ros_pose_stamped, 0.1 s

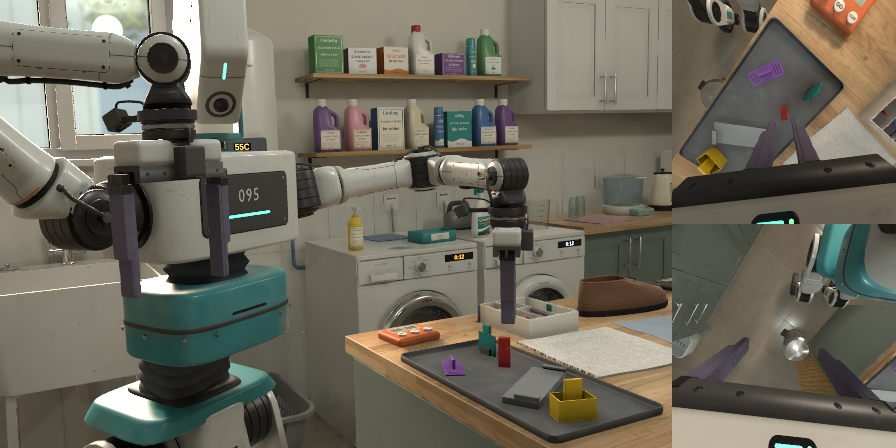R 269 -258 1132, 0 0 -100, 0 100 0, 128. L 451 358 964, 0 0 -100, -32 95 0, 28. Base. Camera 893 -782 1279, -58 80 -11, 81 58 -4
right_pose: {position: {x: 0.2688, y: -0.2578, z: 1.1319}, orientation: {x: 0.000, y: 1.000, z: 0.001, w: 0.000}}
right_gripper: {position: 0.1280}
left_pose: {position: {x: 0.4506, y: 0.3577, z: 0.9643}, orientation: {x: 0.164, y: -0.986, z: -0.001, w: 0.000}}
left_gripper: {position: 0.0279}
base: {forward: 0.0000, left: 0.0000, turn_left: 0.000}

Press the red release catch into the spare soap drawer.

right_pose: {position: {x: 0.2685, y: -0.2577, z: 1.1319}, orientation: {x: 0.000, y: 1.000, z: 0.001, w: 0.000}}
left_pose: {position: {x: 0.4497, y: 0.3580, z: 0.9625}, orientation: {x: 0.165, y: -0.986, z: 0.000, w: 0.000}}
base: {forward: -0.0001, left: 0.0000, turn_left: 0.000}
